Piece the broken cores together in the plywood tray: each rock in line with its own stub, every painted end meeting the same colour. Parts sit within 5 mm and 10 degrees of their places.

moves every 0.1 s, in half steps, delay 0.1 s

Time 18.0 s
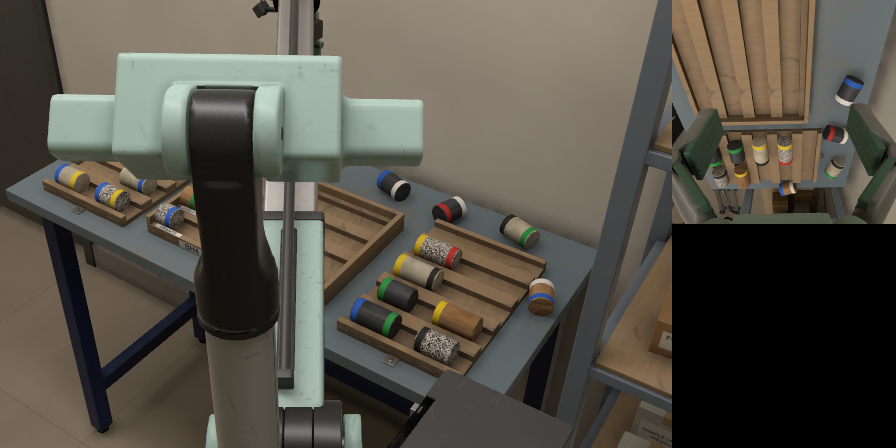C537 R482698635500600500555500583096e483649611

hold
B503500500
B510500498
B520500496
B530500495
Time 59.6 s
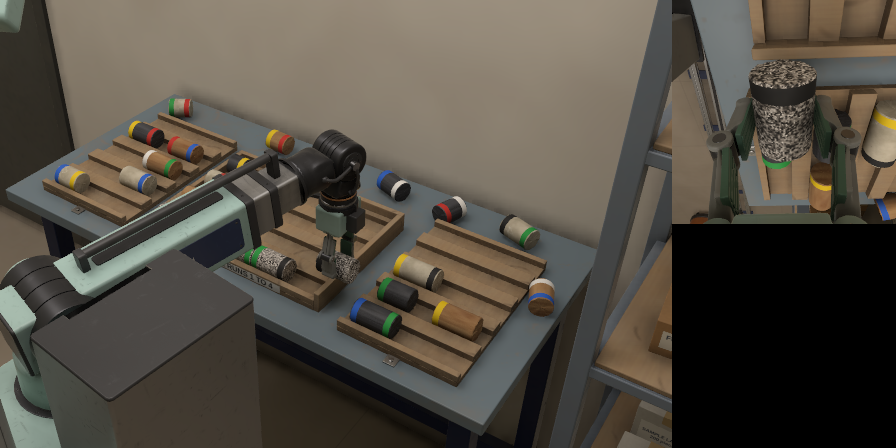C537 R497751557501600499555500583046e478697541

R429520556
R458514532
hold
R495502505
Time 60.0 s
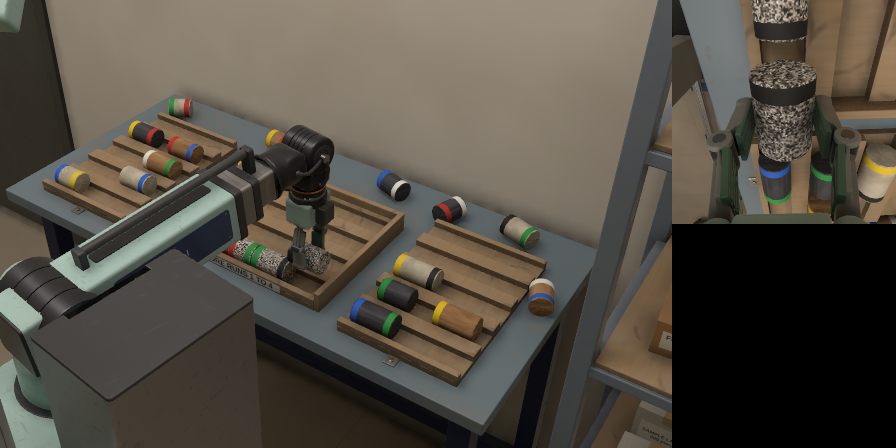C537 R488754564500600500556500583046e471699546

R498498502500500500500
hold
R500498500
R500508500
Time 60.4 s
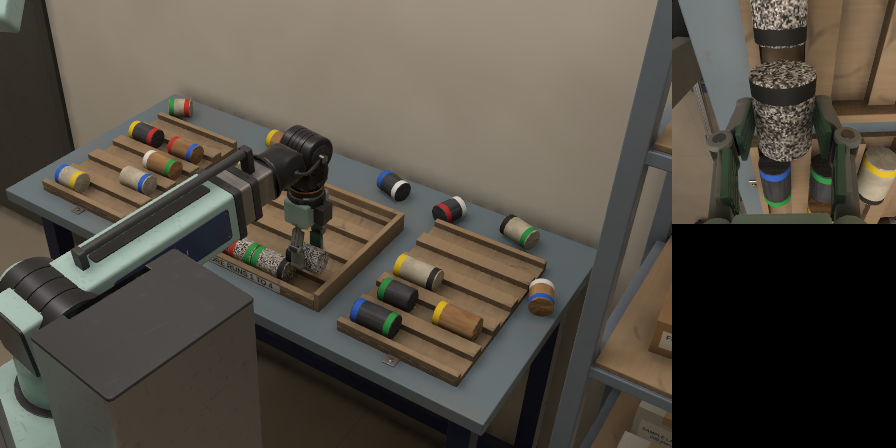C537 R488754565500600500556500583046e471699546

R500524500
R498544500
R498558500
R496560503
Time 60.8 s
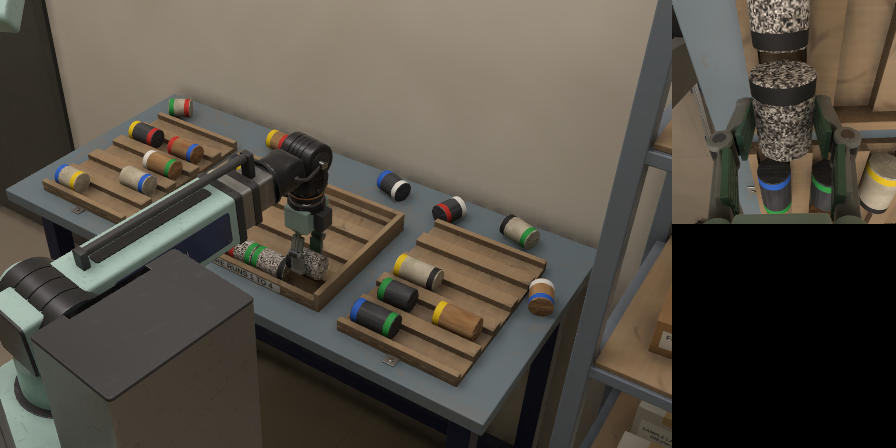C537 R487760565500600500556500583046e470704546

R496550503
R494534503
R496518503
R498508500500500500513
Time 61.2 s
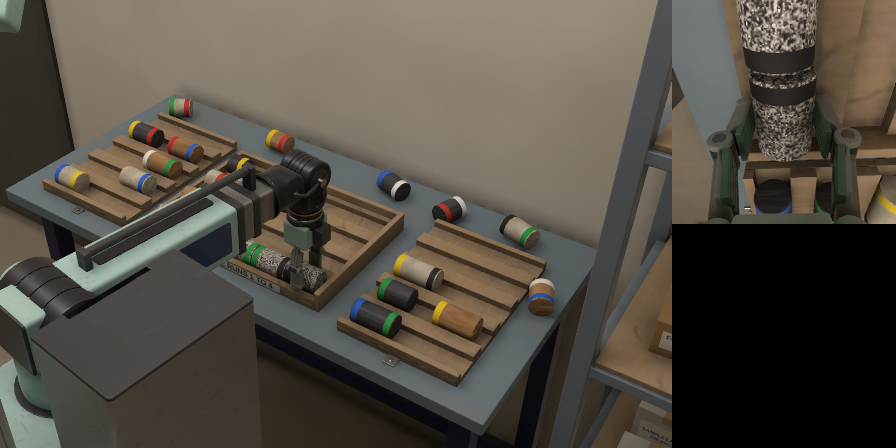C537 R487767565500600500556500583046e470710546

hold
hold
hold
hold
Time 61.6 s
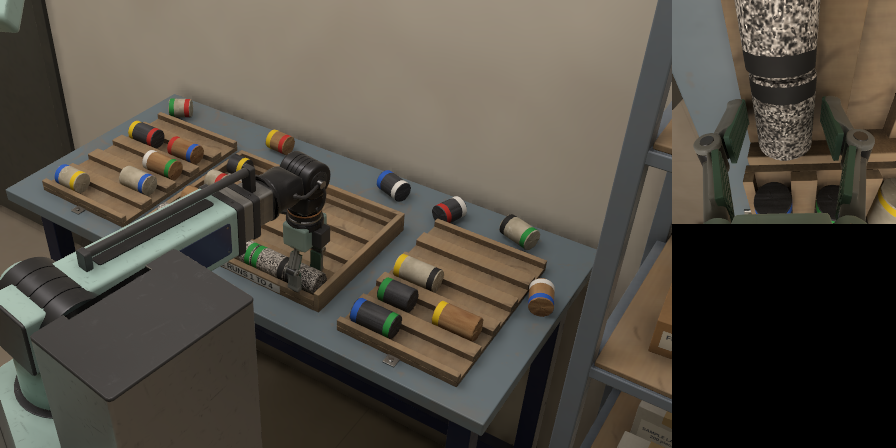C537 R487767565500600500556500583060e470710546

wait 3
R500474500
R497446505
R481420523
R458416548
R431434583
